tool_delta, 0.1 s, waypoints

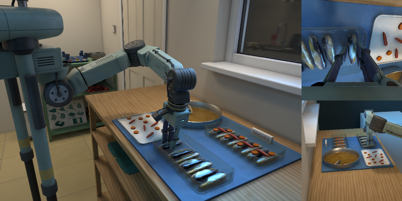R 71 412 714, -9 98 18, -46 -21 87, 26. Base. Camera 451, 0 34 94, 100 0 0

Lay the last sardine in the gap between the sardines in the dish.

R491507474500500500500 B500500500
